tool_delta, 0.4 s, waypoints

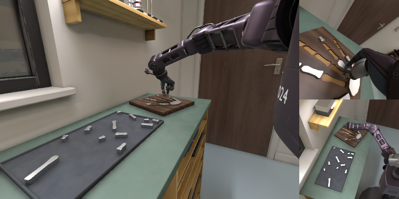R 93 187 809, -1 100 0, 76 1 65, 3, tips 14 27 105, 13 48 105, 5 37 58, -8 35 51, -18 34 46. Base. Camera 260, -1 26 97, 100 2 0

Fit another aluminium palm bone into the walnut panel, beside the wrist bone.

R495531517499500518497t501505499i501496499m500500500r500500500l500500500 B500500500
